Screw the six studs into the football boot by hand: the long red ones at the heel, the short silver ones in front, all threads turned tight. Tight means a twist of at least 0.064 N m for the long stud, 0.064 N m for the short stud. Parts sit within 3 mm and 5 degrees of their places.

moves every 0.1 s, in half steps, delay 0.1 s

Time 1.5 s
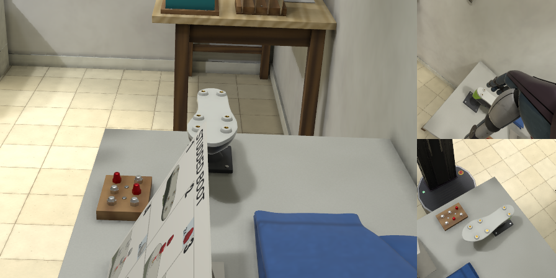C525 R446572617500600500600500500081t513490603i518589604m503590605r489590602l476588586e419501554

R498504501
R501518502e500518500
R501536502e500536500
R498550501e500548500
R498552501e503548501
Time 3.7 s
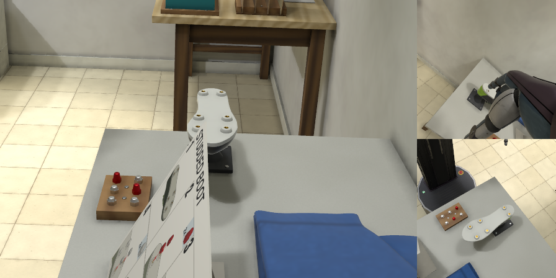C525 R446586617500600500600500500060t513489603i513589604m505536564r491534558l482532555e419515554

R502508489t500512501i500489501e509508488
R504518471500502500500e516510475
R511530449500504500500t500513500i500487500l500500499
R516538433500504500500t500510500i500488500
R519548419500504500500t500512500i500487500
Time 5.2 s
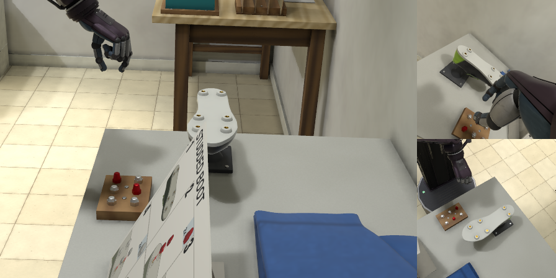C525 R457619568500600500600500493015t513520604i513558605m506537562r492533555l482533550e431534515

R510598452499504498500
R507604461499504498500e519608459
R505606468500504500500e514606467
R504598477498504501500e510598481
R503584484500504500500e502588482
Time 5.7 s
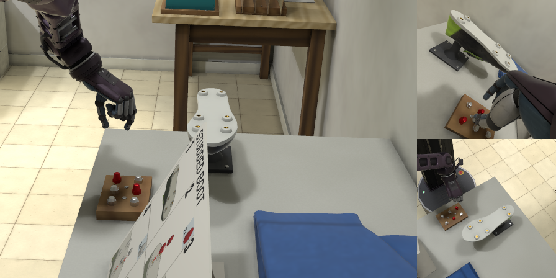C525 R460644556500600500599500489017t513518605i513560605m506536563r492533556l483533550e436559504

R501566491499504498500e498574484
R501546491499504498500e499550492
R501524496e500520500
R498510501500502500500
hold
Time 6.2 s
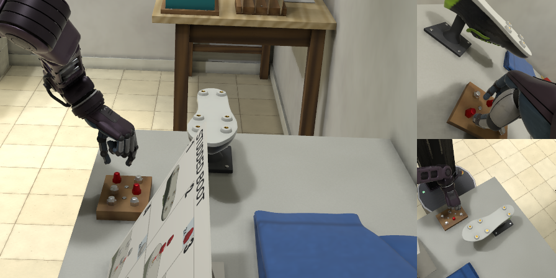C525 R460659552500600500599500486017t513518605i513560605m506536563r492533556l483533550e436574502

R499498503
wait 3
R499498503
hold
hold
R497512503
R496526506500502500500
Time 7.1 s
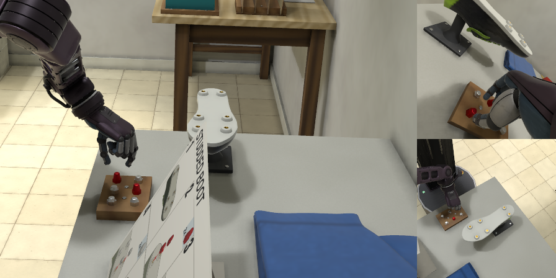C525 R460659552500600500599500486017t513518605i513560605m506536563r492533556l483533550e437574502

R495538504
R497540503500504500500
R497532503
R499520503
R500508500499502498500
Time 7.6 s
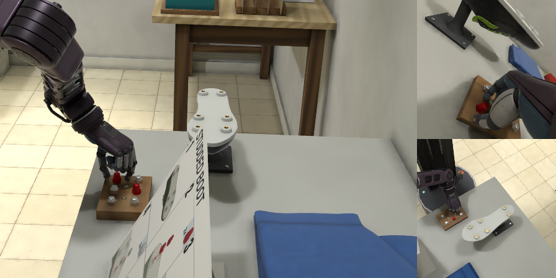C525 R460668553500600500599500484017t513518605i513560605m506536563r492533556l483533550e438581504

hold
hold
Rt500506500i500495500
hold
R499500503500500500500i500495500
Rt500506500i500495500
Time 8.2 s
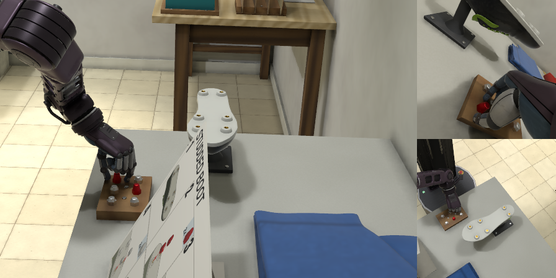C525 R460668553500600500599500483014t513520605i513557605m506536563r492533556l483533550e438582505

Rt500506500i500495500
Rt500505500i501495500
R500502500t500507500i501494500
R500502500t500505499i500497500
Rt500507498i500495498m500500499r500500499l500500499
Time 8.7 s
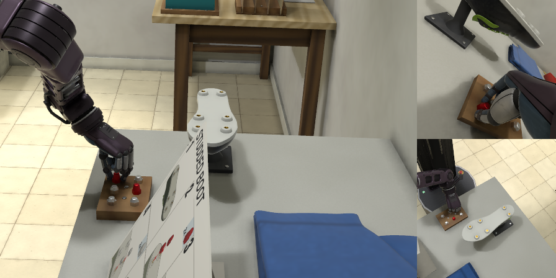C525 R460668553500600500599500483006t513525605i513551606m506536563r492533556l483533550e438582505

Rt501511496i501491496m500500497r500500498l500500498
Rt501511496r500500497
Rt501512497i502490497m500500497l501500498
Rm500500497r500500498l501500498
Rr500500498
